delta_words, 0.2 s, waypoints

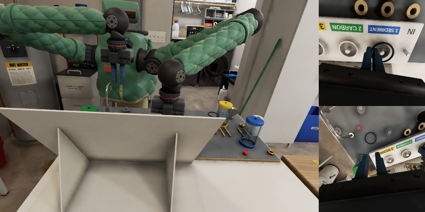R -148 204 639, 0 100 0, 99 0 -16, 18. L 46 339 519, 0 100 0, 99 0 -15, 5. Base. Camera 1314, 3 43 90, 100 -6 0

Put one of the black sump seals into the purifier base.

R right 0 L down 5 close 5 B500500500
